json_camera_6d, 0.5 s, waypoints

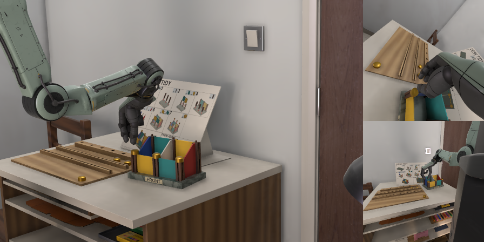R -164 55 1915, 2 97 25, -45 -21 87, 15, tips 20 39 148, 30 72 150, 8 74 150, -14 49 76. Base. Camera 581, -4 -98 -21
{"arm": {"position": [-0.164, 0.055, 1.915], "rotation": [-0.894, 0.131, -0.429, -0.448, -0.210, 0.869], "gripper": 0.015, "thumb": [0.020, 0.039, 0.148], "index": [0.030, 0.072, 0.150], "middle": [0.008, 0.074, 0.150], "ring": [-0.014, 0.049, 0.076]}, "base": [0.000, 0.000, 0.000]}

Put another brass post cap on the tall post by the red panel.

{"arm": {"position": [-0.209, 0.054, 2.014], "rotation": [-0.784, 0.165, -0.598, -0.619, -0.157, 0.769], "gripper": 0.029, "thumb": [0.019, 0.032, 0.149], "index": [0.030, 0.080, 0.150], "middle": [0.008, 0.081, 0.150], "ring": [-0.014, 0.049, 0.079]}, "base": [-0.001, 0.000, 0.000]}
